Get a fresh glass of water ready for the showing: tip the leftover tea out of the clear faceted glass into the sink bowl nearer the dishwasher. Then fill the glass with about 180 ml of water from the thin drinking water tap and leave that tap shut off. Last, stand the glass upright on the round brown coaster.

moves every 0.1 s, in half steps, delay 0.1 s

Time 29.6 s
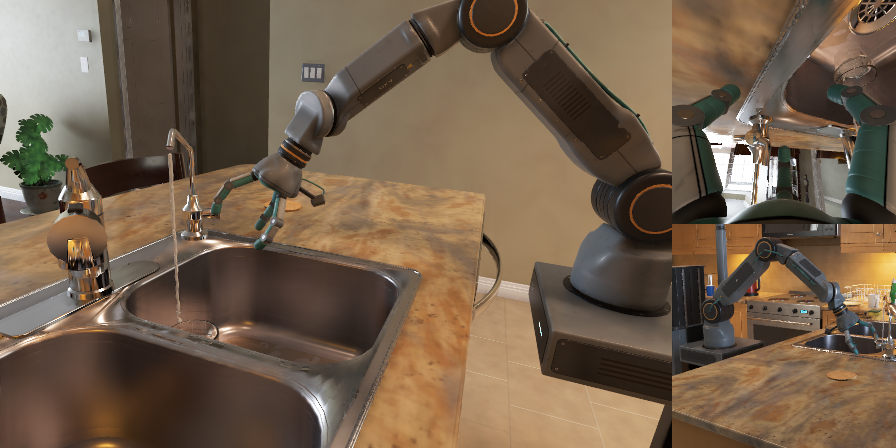C518 R462563445448585491473473407107t500438647i553531647m447531647e560467438

hold
hold
R502498504
R499498512
R498498524
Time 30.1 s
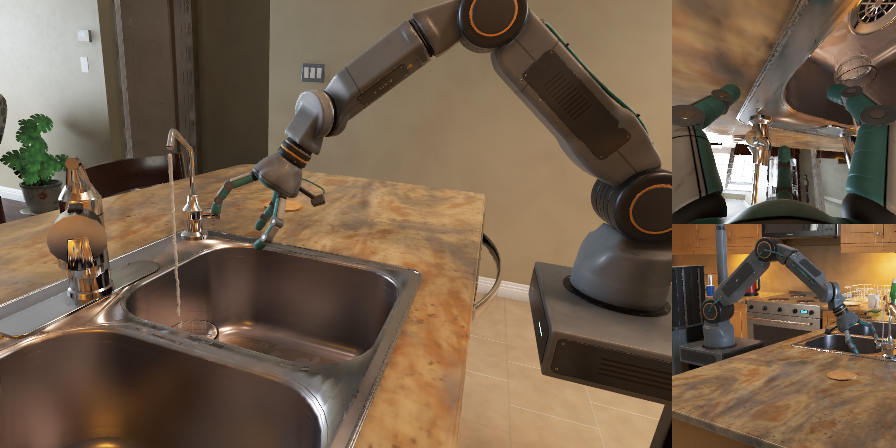C518 R462563445448585491473473407107t500438647i553531647m447531647e560467438

R495498538
R493498549
R494498551
R493500545
R496502534m501494500
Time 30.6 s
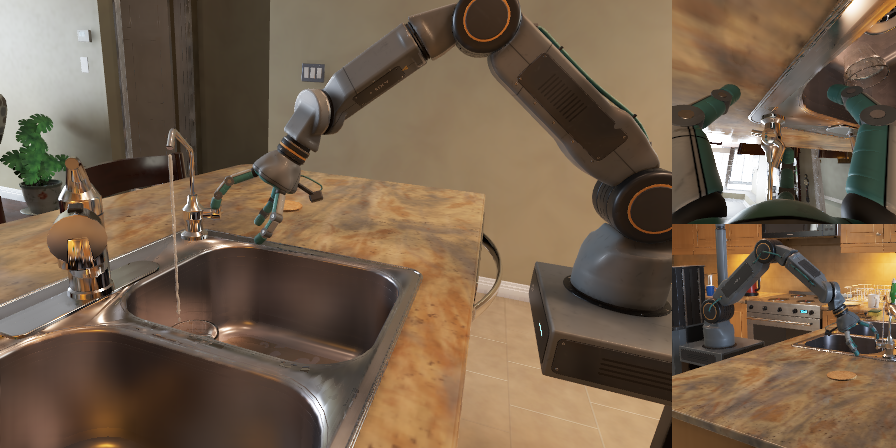C518 R460562453447584491474474407110t500438647i553531647m446538646e559469441

Rm503492501
Rm505490501
Rm507489502
R504502504m508487502
Rm509486502
